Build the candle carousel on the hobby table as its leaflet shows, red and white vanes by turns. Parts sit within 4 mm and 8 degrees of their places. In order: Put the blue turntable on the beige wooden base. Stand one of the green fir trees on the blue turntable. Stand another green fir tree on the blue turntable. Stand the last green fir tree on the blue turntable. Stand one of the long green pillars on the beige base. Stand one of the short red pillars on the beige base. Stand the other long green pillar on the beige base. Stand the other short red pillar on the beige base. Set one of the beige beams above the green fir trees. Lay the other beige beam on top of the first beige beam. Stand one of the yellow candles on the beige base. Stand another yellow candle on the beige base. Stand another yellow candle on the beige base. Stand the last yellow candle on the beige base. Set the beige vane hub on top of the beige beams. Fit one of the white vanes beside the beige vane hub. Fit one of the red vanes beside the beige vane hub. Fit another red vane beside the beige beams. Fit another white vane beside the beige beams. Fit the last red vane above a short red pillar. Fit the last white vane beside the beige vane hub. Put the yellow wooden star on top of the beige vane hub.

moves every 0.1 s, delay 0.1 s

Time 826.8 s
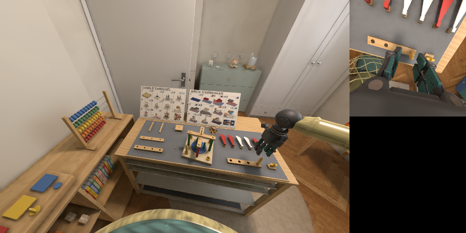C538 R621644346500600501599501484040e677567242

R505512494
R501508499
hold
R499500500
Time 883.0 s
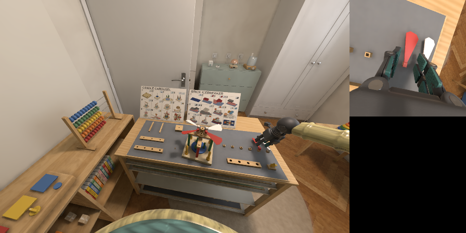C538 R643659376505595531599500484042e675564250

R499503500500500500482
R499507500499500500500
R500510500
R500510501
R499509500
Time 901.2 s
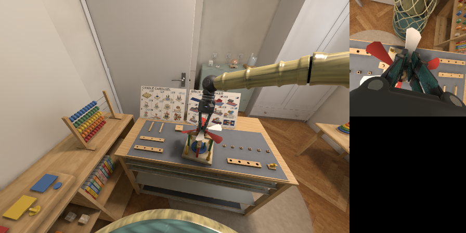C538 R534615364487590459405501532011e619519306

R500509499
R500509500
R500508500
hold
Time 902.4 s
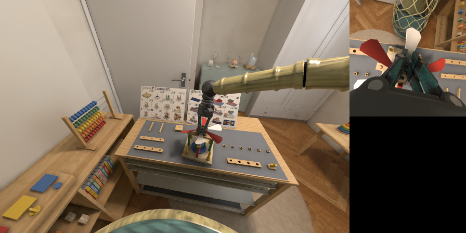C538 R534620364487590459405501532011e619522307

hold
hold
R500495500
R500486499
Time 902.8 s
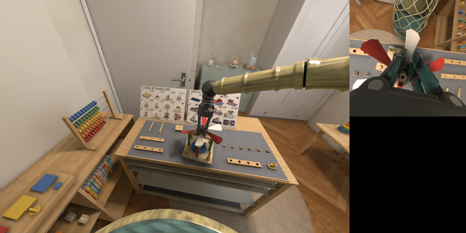C538 R534620364487590459405501532017e619522307

R505480498501499500500
R514479496501497499500
R527484494501494499500
R540492491502490499500
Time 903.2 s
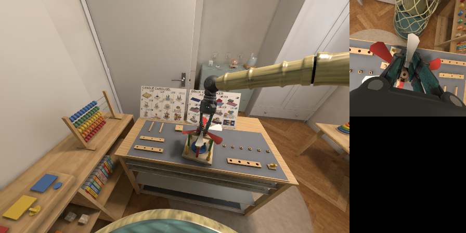C538 R537613363489591460405501530017e621518304

R548500489503486499523
R551504489504484500500
R550508489504482500500
R550510489505480499500
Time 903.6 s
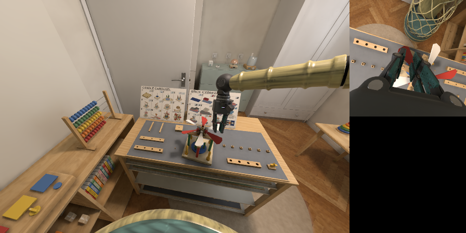C538 R556612359496593463401501511029e632518294

R550511489506478499500
R550512489506477500500
R551512489506476501500
R551512490506476501500e533519465
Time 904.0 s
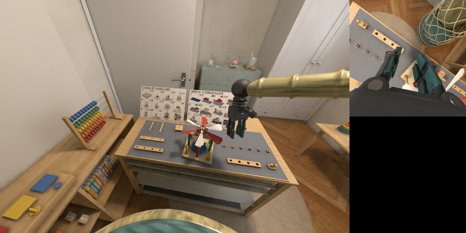C538 R578617354506596471402500480040e646522281

R550511489505475502500
R549512489505475502500
R549512489505475503500
R549511489505475503500
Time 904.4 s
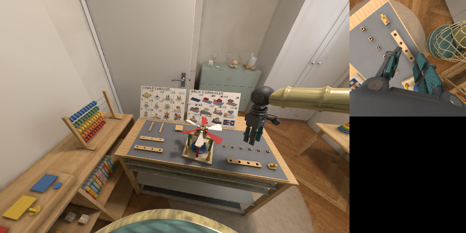C538 R600622350511598483416500446040e660531265

R549511490505476504500
R549513490504477504500
R548516489503478504500
R546519490503478504500
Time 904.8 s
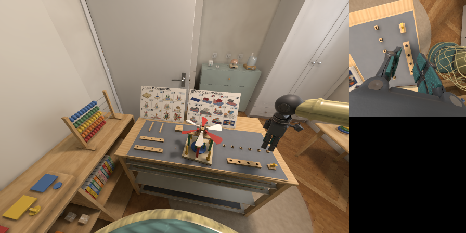C538 R622627346509599493441500419040e671542245

R543524490502480504500
R539531491502482503500
R531536493502485503500e508527482
R520539496501487502500
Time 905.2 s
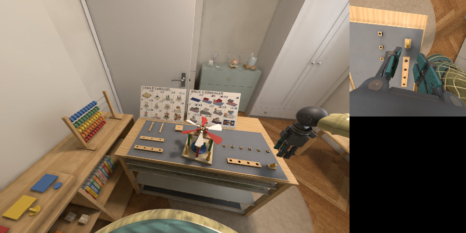C538 R641638341503600499468500405040e677554231

R509537498500490501500
R502531500500494501500
R499523500501497501500
R499516499
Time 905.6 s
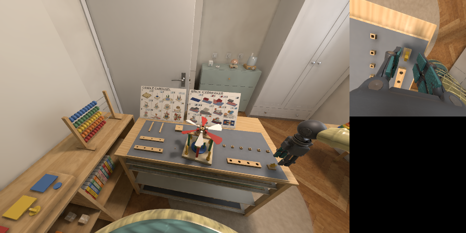C538 R647654340500600499482499402040e679561229

R499509500
hold
R499500500
hold
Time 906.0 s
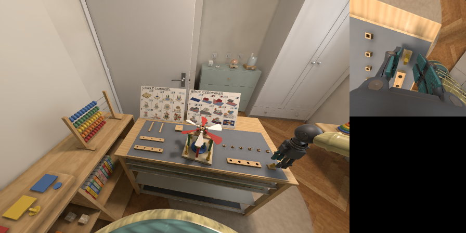C538 R647659340500600500483500401040e679562230

hold
R500505501500499500482
R500510501
R500513500
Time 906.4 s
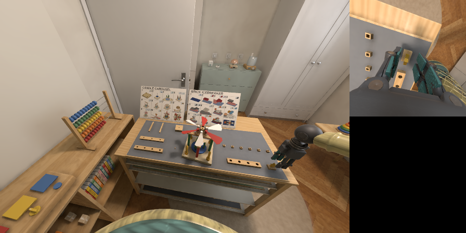C538 R647659340500600500484500401040e679562231

R500513500
R499512501
R499510500
R499507500
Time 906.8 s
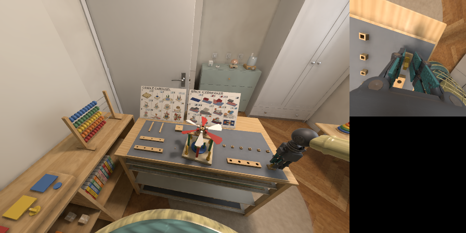C538 R647666340500600500484500401022e679563233

R500504500500499500478
hold
hold
hold
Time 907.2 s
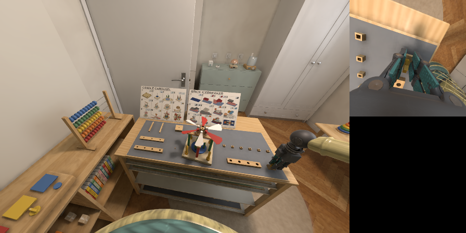C538 R647668340500600500485500401009e679564233

R499498500
R499491500
R497482500
R490472503500498500500
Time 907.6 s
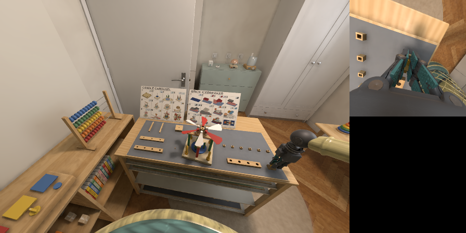C538 R647667340500600500485500401009e679563233

R480465506500495499500
R469463510500491499500
R461466512499488500500e494485519
R457470514499486500500
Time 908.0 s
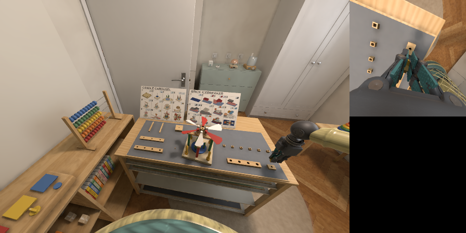C538 R639653343500600501492501400009e678558234

R455474515500484500500
R453475515500482501500
R453475515500481501500
R453476516500481501500
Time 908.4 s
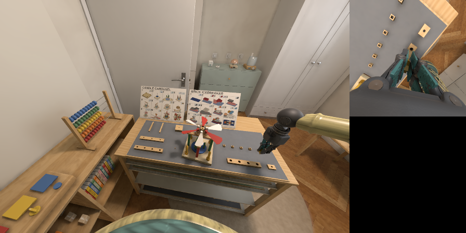C538 R620641349500600500516500401009e673550246

R453477516500480500500
R453477515500479500500e484486532
R453476515500478501500
R453477515500478501500
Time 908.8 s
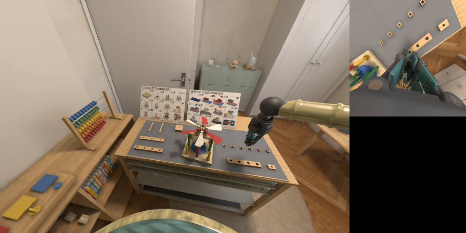C538 R600631355500600500545500411009e667542260

R453477515500479500500
R453477516500479500500
R453477515499479500500
R453477515500481500500
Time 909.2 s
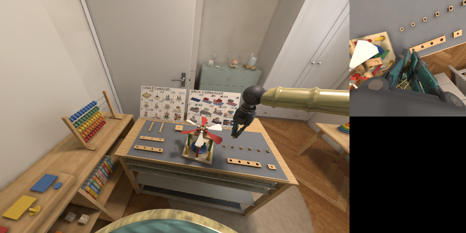C538 R579620362500600500572500430009e657535274

R453478516500482501500
R453478515500483501500
R453480515500485500500
R455485515500488500500
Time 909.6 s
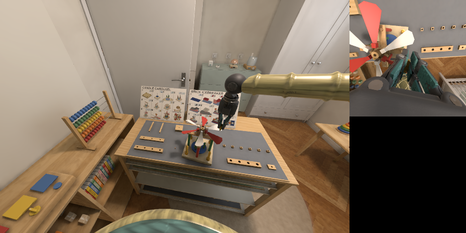C538 R559611369500600499588499453009e645529288

R459491514500490500500
R467500511500493501500
R476508508501496501500
R487511504501498500500
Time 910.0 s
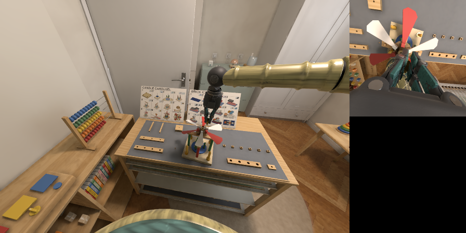C538 R542607374500600498594499467009e633527299

R495511501
hold
R500502500
hold
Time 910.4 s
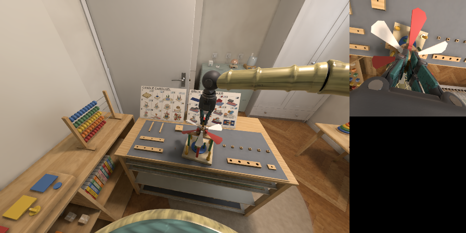C538 R538611375500600499595499468009e630528303

hold
R500502500499500500500
R501503501499500501500
R501504501
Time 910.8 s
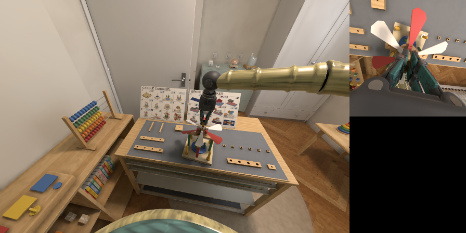C538 R538612376500600498595499469009e630529303

R500505501
R499507500
R499508500
R500508500
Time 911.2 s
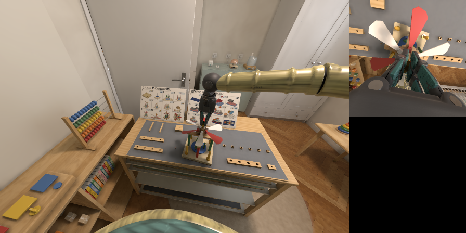C538 R538614376500600498595500468009e631530303

R500508500
R500508500500499500500
R500507500
R500504500
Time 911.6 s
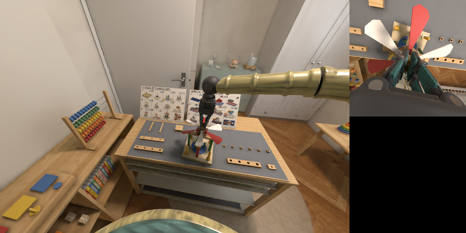C538 R538618376499600498595500469009e631532304

hold
hold
hold
hold
R500500499499500500510
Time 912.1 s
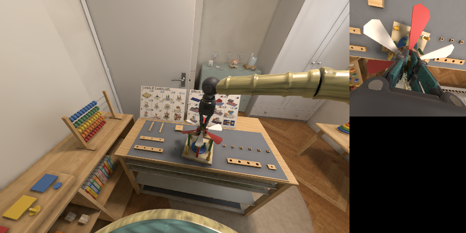C538 R538618376499600498595500469009e631532304

R499500499499500500509
R499500500500500500500
hold
hold
